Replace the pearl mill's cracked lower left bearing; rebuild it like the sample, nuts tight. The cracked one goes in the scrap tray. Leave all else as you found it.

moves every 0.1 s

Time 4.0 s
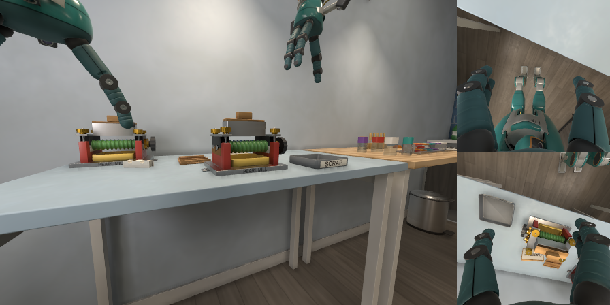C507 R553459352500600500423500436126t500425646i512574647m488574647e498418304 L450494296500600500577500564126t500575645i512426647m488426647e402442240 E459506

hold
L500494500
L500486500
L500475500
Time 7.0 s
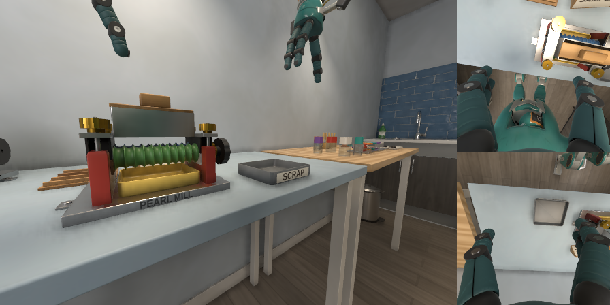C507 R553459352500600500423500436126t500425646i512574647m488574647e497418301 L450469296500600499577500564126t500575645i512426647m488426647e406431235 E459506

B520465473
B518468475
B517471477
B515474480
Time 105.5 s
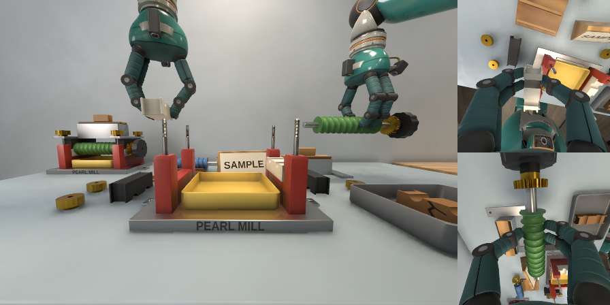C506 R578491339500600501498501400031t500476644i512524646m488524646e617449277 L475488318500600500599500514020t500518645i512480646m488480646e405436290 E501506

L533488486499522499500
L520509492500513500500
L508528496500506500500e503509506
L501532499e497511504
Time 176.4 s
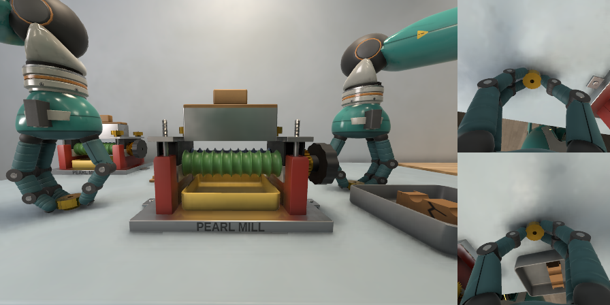C506 R565522325500600500597500478019t500482645i512518646m488518646e622461276 L443522305501600500598499518019t500518644i512482646m488481647e378453271 E501506

Rt500523489i500482493m500482493 Lt500481492i500515494
Rt500522490i500481493m500481493
Rt500520491i500482493 Li500515495
R500498500m500482493 L500498500
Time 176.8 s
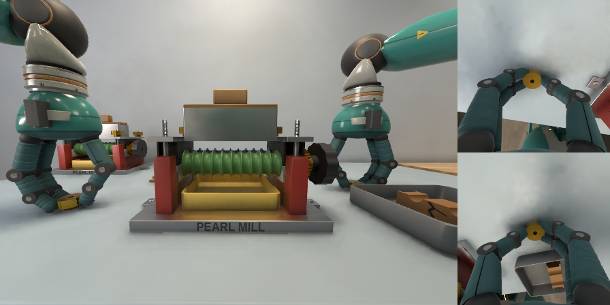C506 R565522325500600500597500478018t500482644i512518646m488517646e622462276 L443523305501600500598499518020t500518645i512482646m488481647e378453271 E501506

R500490500 L500489500
R499479499 L503479499500501500500
R493469495500498500500t500519492i500483494m500483494 L513470497500505500500t500482493i500514495m500517494e509486505
R485463490500495500500e493485503 L526464495500510500500
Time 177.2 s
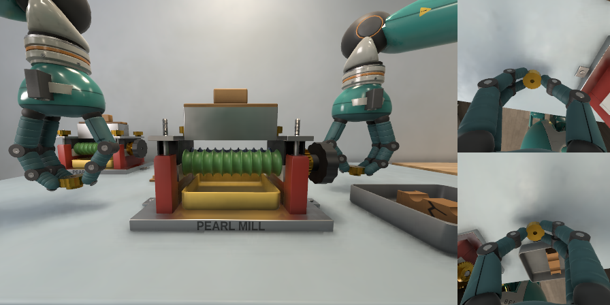C506 R563511323500600500598500480018t500482644i512518646m488517646e622458276 L447512305501600500599499513020t500518645i512482646m488481647e379449271 E501506

R474464483500491500500i500484494e489485508 L535461492500513501500
R466469478500488500500t500518492m500484494e486486511 L540463491500515500500t500483493i500513495m500516494
R462473476500486500500 L542465491500516500500m500515494
R461473475500486500500t500517493i500485495m500485495 L543465491500516500500t500484494i500512496m500515495
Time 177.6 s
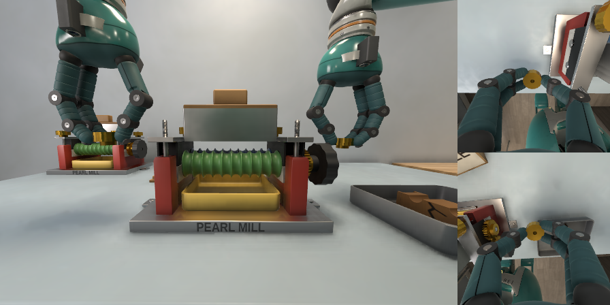C506 R549499314500600501600500498018t500482644i512518646m488517646e616453280 L464497301500600500600500491020t500519645i512483646m488481647e390442281 E501506

R461473474500486500500i500486495m500486495 L542464491500516500500
R460473473500486500500t500516493 L542465490500515500500
R461473474500487500500 L535475492500513500500m500514495
R461474475500487500500e469483515 L527486494500510499500t500484494
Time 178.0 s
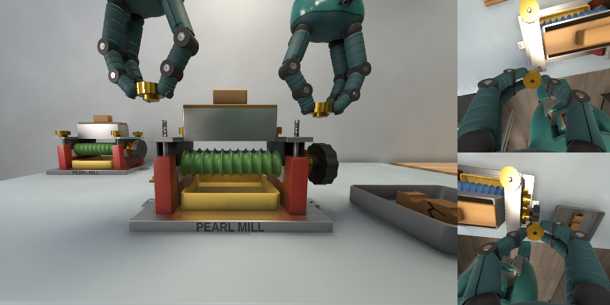C506 R532487303500600502598499518019t500482644i512518646m488517646e604447288 L480484297500600500595500470020t500519645i512483646m488481647e405435289 E501506

R466481478500488500500t500515494e471485512 L515501497499506499500t500485494i500511496
R473491483499490500500e477490509 L505512499
R485504491i500487495m500487495 L500513501500500500500
R495513497 L499508501
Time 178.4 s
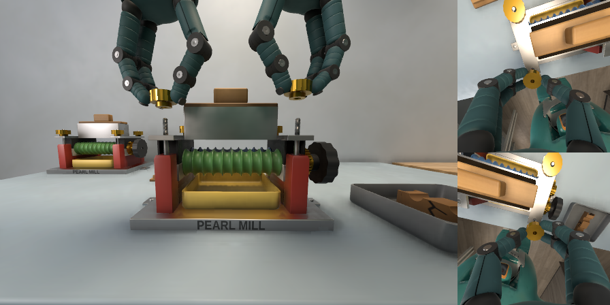C506 R522485297501600501596499529019t500482645i512518646m488517646e595442292 L483488297500600500594500467020t500519645i512483646m488481647e409436292 E501506

R501512500500500501500
R501507500 L500501500
R500503500
hold
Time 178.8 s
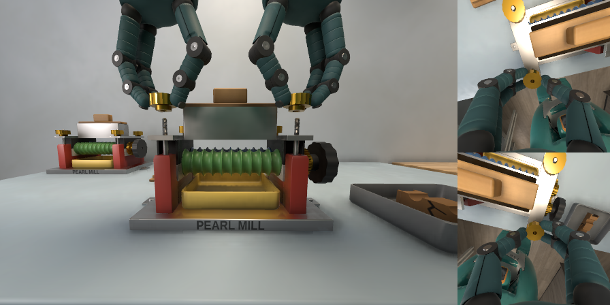C506 R522487297500600501596500529019t500482645i512518646m488517646e595444293 L483488297500600500594500467020t500519645i512483646m488481647e408436292 E501506

hold
hold
R500500500
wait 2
R500501500 L500501500
R501503500500500499500 L501503500500500501500
R501504500500500498500 L501505500
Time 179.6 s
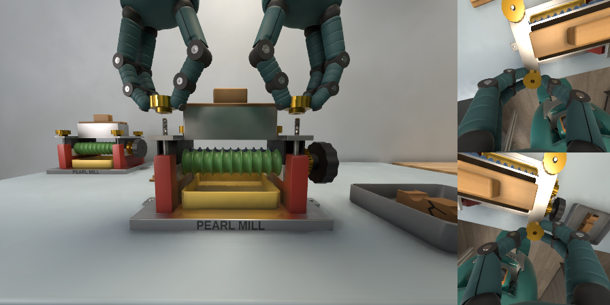C506 R522488297501600501596499529019t500482645i512518646m488517646e595444293 L483489297499600500594500467020t500519645i512483646m488481647e409436292 E501506

R500505500 L501505500
R500505500 L500505500
R500505499 L500505500
R500504500 L500505499e500498499
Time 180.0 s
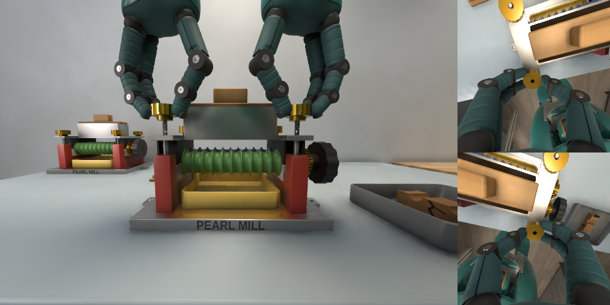C506 R522491297502600501596498529019t500482645i512518646m488517646e595445293 L483491297499600500594500467020t500519645i512483646m488481647e409437293 E501506

R500504500 L500505500
R500505500 L500504500
R500505500 L500505500
R500505500 L500505500
